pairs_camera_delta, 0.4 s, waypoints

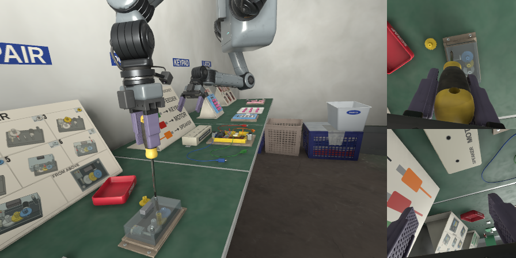R -24 -97 1001, -27 92 -30, 84 7 -53, 94. L -103 24 463, 8 96 25, 72 12 -69, 36. Base. Camera 320, -7 -96 -25

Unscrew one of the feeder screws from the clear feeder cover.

R: position x=+1 y=+0 z=+1 | L: position x=+0 y=-5 z=-2 rotation rx=-1.2 ry=-16.0 rz=-3.9 grip=-36 | base forward=+0 left=+0 turn_left=+0.0
